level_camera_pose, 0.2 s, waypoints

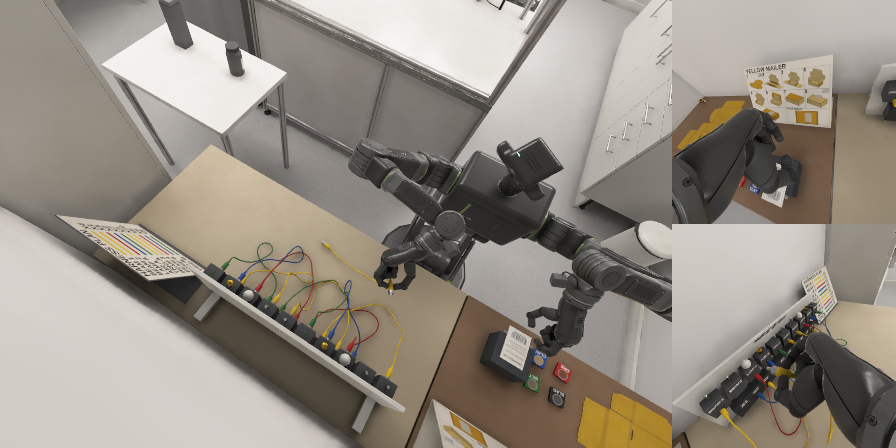R 210 787 204, -15 68 -71, -98 -2 18, 2, tips 17 34 106, 18 57 108, 7 45 62, -10 43 56, -22 41 51. L 565 785 100, -28 96 -2, -7 0 100, 12, tips 17 -28 107, 17 -66 108, 6 -43 74, -10 -40 66, -21 -39 59. Base. Camera 1105, 8 89 44, 100 -9 0
R552697301485568429402498518002t500500500i500500500m500500500r500500500l500500500 L641696275472596498493500600012t500500500i500500500m500500500r500500500l500500500 B500500500

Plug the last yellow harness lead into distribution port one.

R556711293482574436404503529000t503519489i504482488r500499500l501499500 Lm500499500r500501499l500500499
